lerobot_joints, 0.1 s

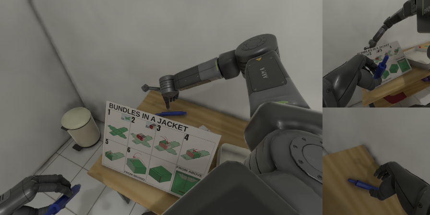R joints 89 56 -124 93 -134 60 -79, 498 -401 96, -9 -4 -100, 74 -67 -4, 40, tips 15 19 124, 21 74 126, 4 74 125, -13 75 121, -27 77 110. L joints 8 53 -21 124 111 -57 -34, 286 112 236, -26 -59 -76, -39 79 -48, 17, tips 15 -30 124, 21 -62 125, 4 -62 125, -12 -57 122, -28 -59 109. Torso joints 380. Base. Head -36 48. Camera 69 -33 692, 53 -40 -75, -59 -81 1
{"right_j1.pos": 89.4, "right_j2.pos": 55.6, "right_j3.pos": -124.0, "right_j4.pos": 93.0, "right_j5.pos": -133.7, "right_j6.pos": 60.2, "right_j7.pos": -78.5, "right_grip.pos": 42, "right_thumb_x.pos": 14.8, "right_thumb_y.pos": 19.1, "right_thumb_z.pos": 124.3, "right_index_x.pos": 21.4, "right_index_y.pos": 74.2, "right_index_z.pos": 125.6, "right_middle_x.pos": 3.6, "right_middle_y.pos": 74.4, "right_middle_z.pos": 125.5, "right_ring_x.pos": -12.8, "right_ring_y.pos": 75.1, "right_ring_z.pos": 121.2, "right_little_x.pos": -27.4, "right_little_y.pos": 76.5, "right_little_z.pos": 109.6, "left_j1.pos": 8.3, "left_j2.pos": 53.1, "left_j3.pos": -21.4, "left_j4.pos": 123.8, "left_j5.pos": 111.1, "left_j6.pos": -56.7, "left_j7.pos": -34.4, "left_grip.pos": 18, "left_thumb_x.pos": 15.1, "left_thumb_y.pos": -29.9, "left_thumb_z.pos": 124.0, "left_index_x.pos": 21.1, "left_index_y.pos": -62.1, "left_index_z.pos": 125.5, "left_middle_x.pos": 4.3, "left_middle_y.pos": -62.4, "left_middle_z.pos": 124.9, "left_ring_x.pos": -12.4, "left_ring_y.pos": -57.0, "left_ring_z.pos": 121.8, "left_little_x.pos": -27.8, "left_little_y.pos": -58.9, "left_little_z.pos": 109.4, "t1.pos": 380.4, "forward.pos": 0.0, "left.pos": 0.0, "turn_left.pos": 0.0, "pan.pos": -36.0, "tilt.pos": 48.0}

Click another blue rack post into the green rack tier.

{"right_j1.pos": 89.4, "right_j2.pos": 51.0, "right_j3.pos": -126.2, "right_j4.pos": 90.8, "right_j5.pos": -133.3, "right_j6.pos": 65.6, "right_j7.pos": -82.6, "right_grip.pos": 42, "right_thumb_x.pos": 14.6, "right_thumb_y.pos": 19.0, "right_thumb_z.pos": 124.3, "right_index_x.pos": 21.4, "right_index_y.pos": 74.2, "right_index_z.pos": 125.6, "right_middle_x.pos": 3.6, "right_middle_y.pos": 74.5, "right_middle_z.pos": 125.5, "right_ring_x.pos": -12.7, "right_ring_y.pos": 75.2, "right_ring_z.pos": 121.2, "right_little_x.pos": -27.4, "right_little_y.pos": 76.7, "right_little_z.pos": 109.5, "left_j1.pos": 8.3, "left_j2.pos": 53.1, "left_j3.pos": -21.4, "left_j4.pos": 123.8, "left_j5.pos": 111.1, "left_j6.pos": -56.7, "left_j7.pos": -34.4, "left_grip.pos": 2, "left_thumb_x.pos": 15.6, "left_thumb_y.pos": -40.8, "left_thumb_z.pos": 121.0, "left_index_x.pos": 20.6, "left_index_y.pos": -54.9, "left_index_z.pos": 123.4, "left_middle_x.pos": 3.9, "left_middle_y.pos": -57.6, "left_middle_z.pos": 122.4, "left_ring_x.pos": -12.4, "left_ring_y.pos": -57.6, "left_ring_z.pos": 121.8, "left_little_x.pos": -27.7, "left_little_y.pos": -58.9, "left_little_z.pos": 109.4, "t1.pos": 380.4, "forward.pos": 0.0, "left.pos": 0.2, "turn_left.pos": 0.0, "pan.pos": -35.9, "tilt.pos": 48.0}
